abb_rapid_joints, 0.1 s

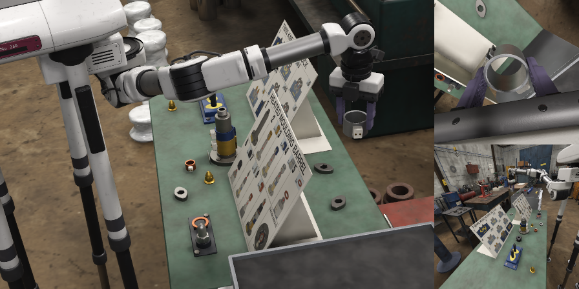R joints 79 112 -90 64 -70 99 -52, 676 -434 338, 1 1 -100, 63 -77 -1, 56. Torso joints 678. Base. Camera -33 -1598 1166, 26 80 -54, 93 -36 -10
MoveAbsJ [79.3,111.7,-89.6,64.3,-69.6,99.3,-52.4], vmax, fine, tool0;
g_MoveTo 56.4;
Set_torso [678.0];
Set_base [0.0,0.0,0.0];

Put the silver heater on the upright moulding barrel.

MoveAbsJ [79.5,111.8,-89.4,64.6,-69.6,99.2,-52.2], vmax, fine, tool0;
g_MoveTo 46.5;
Set_base [-20.4,19.1,0.0];
